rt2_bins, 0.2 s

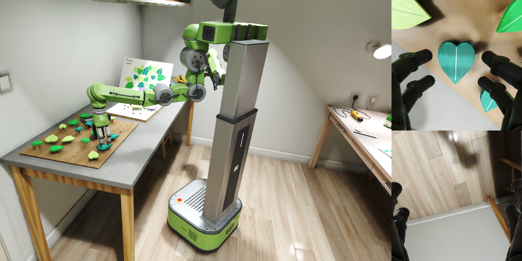R 409 -429 135, 0 0 -100, 97 24 0, 126, tips 18 -74 147, 18 74 147, -18 74 147, -18 -74 147. L 302 596 65, 0 0 -100, 97 -25 0, 58, tips 19 37 147, 18 -37 147, -18 -37 146, -18 37 146. Base. Camera -693 1171 714, 53 -72 -45, -77 -63 10

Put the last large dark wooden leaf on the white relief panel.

0 128 128 128 128 128 128 0 128 128 128 128 128 128 128 128 128 128 128 128 128 130 116 128 128 126 138 128 128 128 128 128 128 128 128 128 128 128 128 128 128 128
